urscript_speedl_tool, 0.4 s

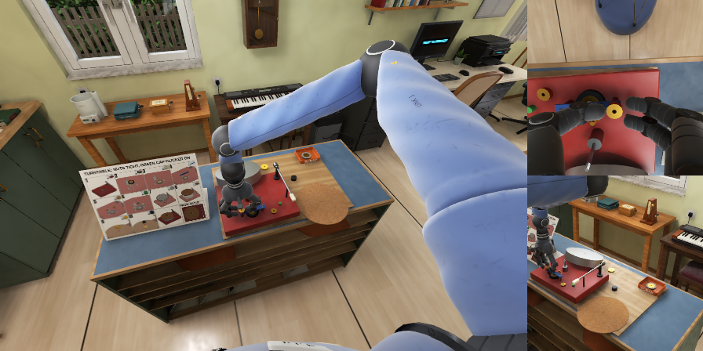R -92 728 499, 3 100 3, -98 4 -17, 28, tips 0 -26 158, 15 24 160, -15 24 160. Base. Head -7 46. Camera 1679, 0 72 69, 100 0 0

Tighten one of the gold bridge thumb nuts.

speedl(in_tool([0.000, -0.001, -0.001, 0.00, 0.00, -1.82]), a=5)
rq_move(209)
set_thumb([0.000, 0.003, 0.000])
set_index([0.000, 0.000, 0.000])
set_middle([0.000, 0.000, 0.000])
set_base([0.000, 0.000, 0.000])
set_head([0.00, 0.00])
